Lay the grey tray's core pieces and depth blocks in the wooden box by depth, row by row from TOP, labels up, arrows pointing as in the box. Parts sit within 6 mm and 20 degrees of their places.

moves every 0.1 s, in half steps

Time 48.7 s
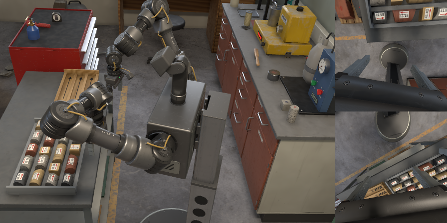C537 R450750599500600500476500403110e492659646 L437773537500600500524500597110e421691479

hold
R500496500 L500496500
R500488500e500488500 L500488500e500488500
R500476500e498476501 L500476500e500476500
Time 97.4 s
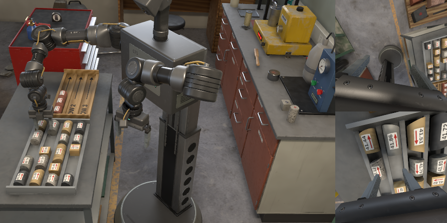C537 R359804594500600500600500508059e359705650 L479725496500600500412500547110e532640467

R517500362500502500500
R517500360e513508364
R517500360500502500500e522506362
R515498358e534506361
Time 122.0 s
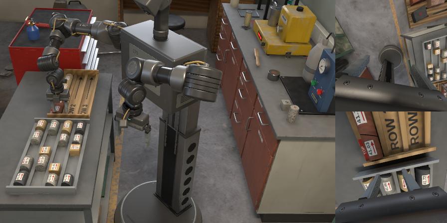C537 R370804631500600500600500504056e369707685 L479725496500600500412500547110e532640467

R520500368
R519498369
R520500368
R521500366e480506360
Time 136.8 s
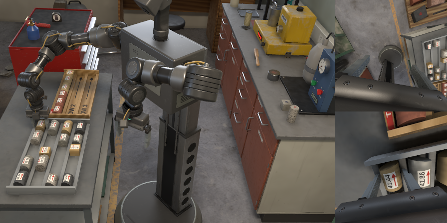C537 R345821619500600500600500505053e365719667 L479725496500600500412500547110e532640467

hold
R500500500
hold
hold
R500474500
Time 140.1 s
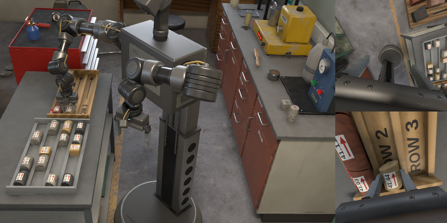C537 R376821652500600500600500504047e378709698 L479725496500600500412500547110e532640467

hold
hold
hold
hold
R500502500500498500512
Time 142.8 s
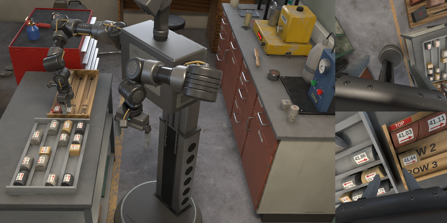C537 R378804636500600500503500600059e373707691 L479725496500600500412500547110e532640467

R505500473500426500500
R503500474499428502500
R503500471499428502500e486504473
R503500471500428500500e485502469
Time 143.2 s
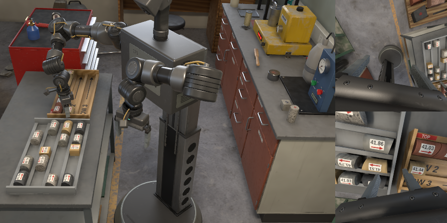C537 R379804630500600500452500588059e370709685 L479725496500600500412500547110e532640467

R503502471500428500500
R505502473500428500500
R505504473500426500500
R505504473500426500500
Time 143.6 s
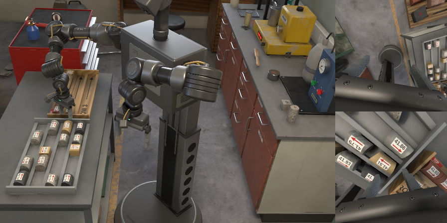C537 R380805624500600500415500553059e368711679 L479725496500600500412500547110e532640467

R505506473500428500500
R505506473500430500500
R503508474500434500500
R503512481500448500500
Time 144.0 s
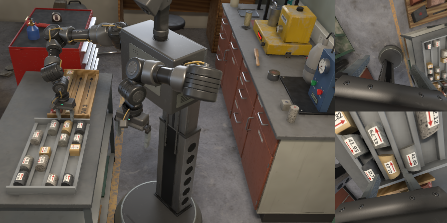C537 R380806619500600500400500508059e366713673 L479725496500600500412500547110e532640467

R502514488500464500500
R502510494500482500500
hold
hold
R500500500
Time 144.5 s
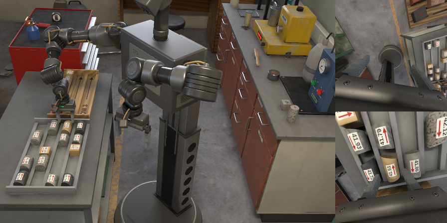C537 R381808618500600500400500496059e365715671 L479725496500600500412500547110e532640467

hold
R499510502
R499524502
R499540502e502516494
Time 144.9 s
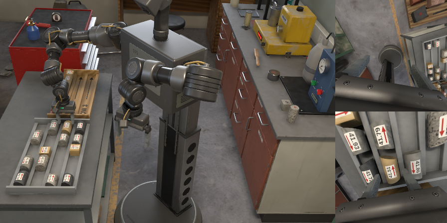C537 R380810618500600500400500497059e366716671 L479725496500600500412500547110e532640467

R499552502e502518491
R498552499499498502500e505524491
R500540500
R500524500
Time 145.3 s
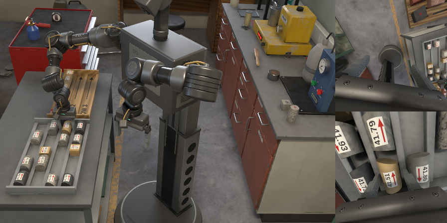C537 R380821618500600500400500496059e366720669 L479725496500600500412500547110e532640467

hold
hold
hold
R500500500500500500470
hold
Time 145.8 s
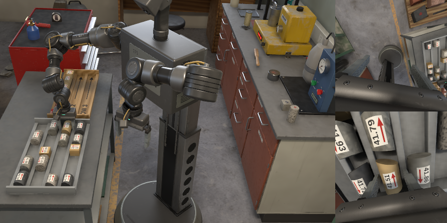C537 R380821618499600500400499496059e367721669 L479725496500600500412500547110e532640467

hold
hold
hold
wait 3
R500474500
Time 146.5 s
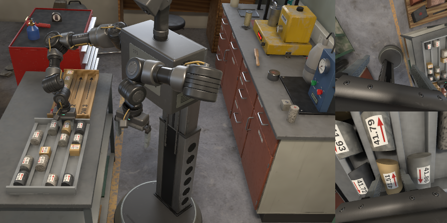C537 R380821618500600500400500496047e367721669 L479725496500600500412500547110e532640467

R500444500501500498500
R500414500
R500402503500506500500
R501420514500526500500
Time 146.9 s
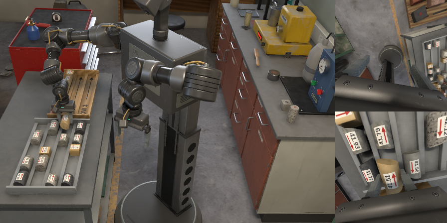C537 R380807618500600500400500497047e365713672 L479725496500600500412500547110e532640467

R498450530501550498500
R498474540501566498500
R495484543500572500500
R495490543500574500500
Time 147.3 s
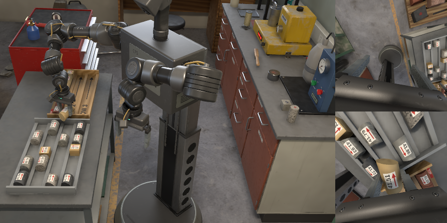C537 R380800625500600500407500538047e367709680 L479725496500600500412500547110e532640467

R496492541500572500500
R498494543500572500500
R498496543500572500500
R496496541500574500500
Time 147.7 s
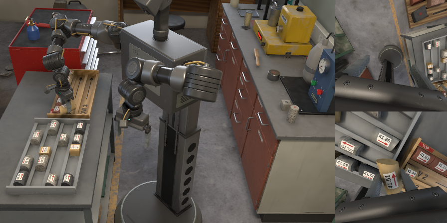C537 R379799634500600500438501578047e372706689 L479725496500600500412500547110e532640467

R496498541500572500500
R495498543500572500500
R495498543500572500500
R498496543502574501500
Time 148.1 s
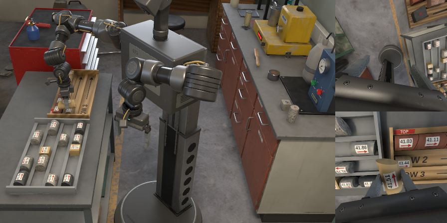C537 R378799643500600499485501599047e376703697 L479725496500600500412500547110e532640467

R498496543500572500500
R498498543500572500500
R495500543500574500500
R496500541500574500500
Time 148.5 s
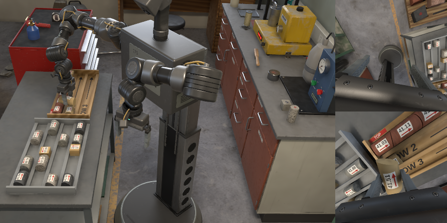C537 R377799651500600500536501593047e381699704 L479725496500600500412500547110e532640467

R496500541500572500500
R496500541500572500500
R497502544501572498500
R497504544500574500500
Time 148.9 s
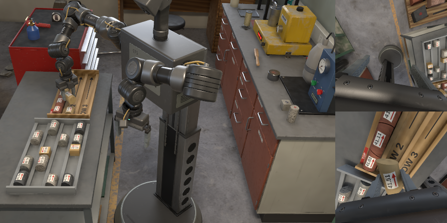C537 R376799659500600500573500568047e386696710 L479725496500600500412500547110e532640467

R496506541500572500500
R498512540500570500500
R497516537500564500500e517496514 Le500500500
R498522530500550500500
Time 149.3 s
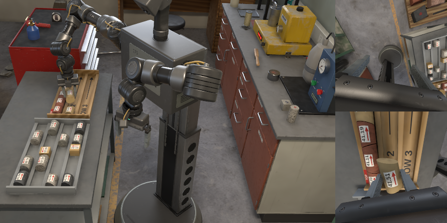C537 R376802668500600500598500519047e390693713 L479725496500600500412500547110e532640467

R497522519500532500500
R501516511500516500500
hold
hold
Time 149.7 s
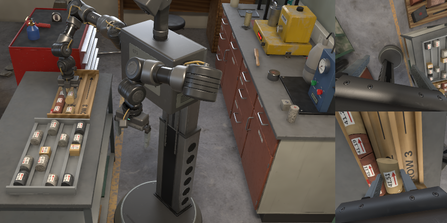C537 R375806671500600499600500504047e390694714 L479725496500600500412500547110e532640467

hold
hold
R500510497
R500524497503500500500
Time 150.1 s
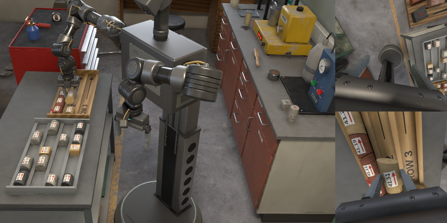C537 R375806671500600499600500504047e390694713 L479725496500600500412500547110e532640467

R501538498
R501544498
R500544497
R501538496
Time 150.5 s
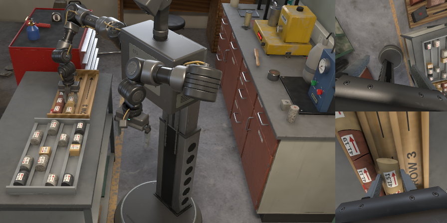C537 R375816670500600501600500504047e386699709 L479725496500600500412500547110e532640467

R501528496
R501518498
hold
hold
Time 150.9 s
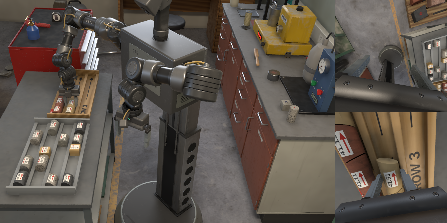C537 R375820670500600501600500504047e384701707 L479725496500600500412500547110e532640467

hold
hold
R500500500500500500512
hold
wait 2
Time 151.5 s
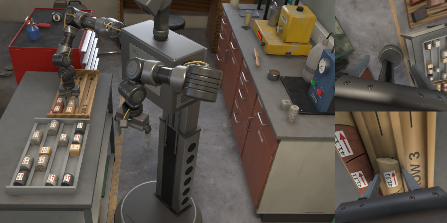C537 R375820670500600501600500504059e384701707 L479725496500600500412500547110e532640467

hold
hold
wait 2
R503482500498500499500
R502462501
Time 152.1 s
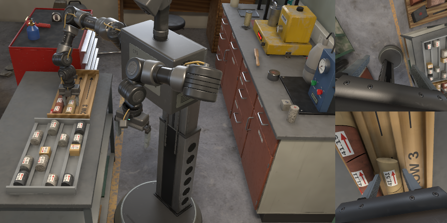C537 R375818670500600500600500504059e384701707 L479725496500600500412500547110e532640467

R500444500
R501436493
R507444464
R512458429
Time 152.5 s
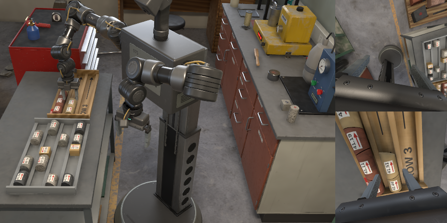C537 R376806666500600500600500504059e388696711 L480725496500600500412500547110e532640467

R520478396
R521490376
R522498369e428550400
R523498370
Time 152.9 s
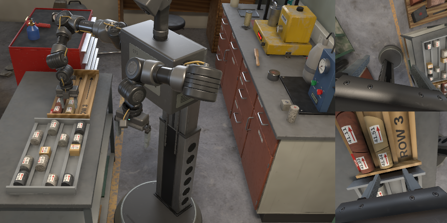C537 R380804641500600500600500504059e376704697 L479725496500600500412500547110e532640467

R525498372500498500500
R527500371
R526500370e452532352
R524500369e457510343
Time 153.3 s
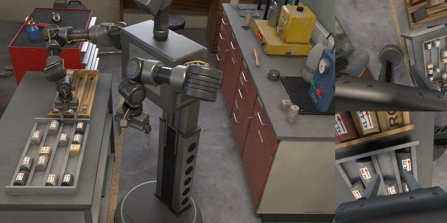C537 R386804614500600500600500504059e365712670 L479725496500600500412500547110e532640467

R523500370e468490337
R525498372e483490344
R526498370e496488347
R525500374e507490359
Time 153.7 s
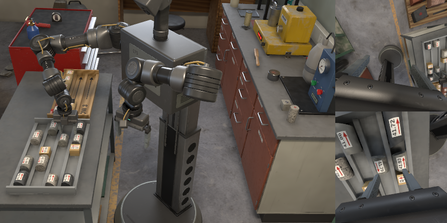C537 R391804588500600500600500504059e360711638 L479725496500600500412500547110e532640467

R522498372
R524500369
R524500369
R525500372
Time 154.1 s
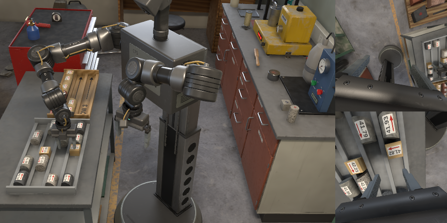C537 R395804561501600500600499504059e365711612 L479725496500600500412500547110e532640467

R525498372e550500388
R525500372e560496386
R522504377
R522510387
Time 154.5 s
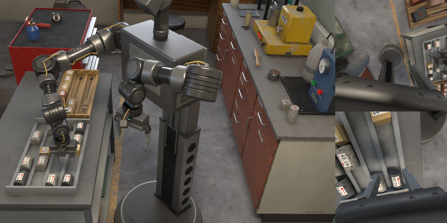C537 R400805536501600500600499504059e377711589 L479725496500600500412500547110e532640467

R517516415
R511520447
R504516477
hold
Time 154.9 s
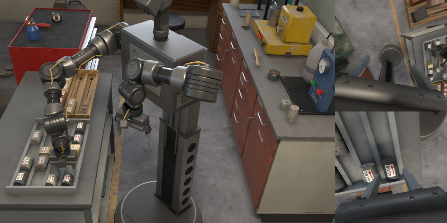C537 R402808526501600500600499504059e386713578 L479725496500600500412500547110e532640467

hold
R499500502
hold
R498508499
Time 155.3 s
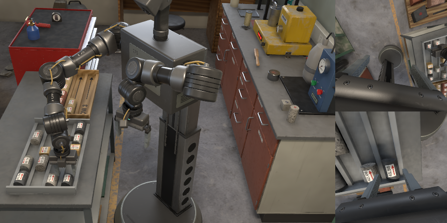C537 R402808526501600500600499504059e386713579 L479725496500600500412500547110e532640467

R498524499502500501500
R499542502
R500554500
R500552500499500502500
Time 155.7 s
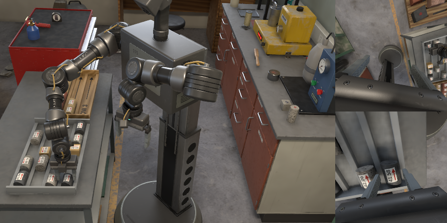C537 R402817526500600500600500504059e389718577 L479725496500600500412500547110e532640467

R500540500
R500522500
hold
hold
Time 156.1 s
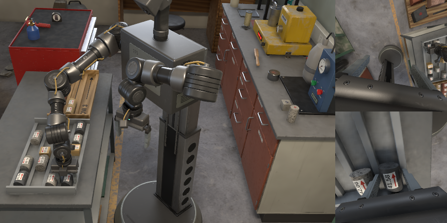C537 R402821526500600500600500504059e391722577 L479725496500600500412500547110e532640467

hold
R498500499500500500470
hold
R500500500
hold
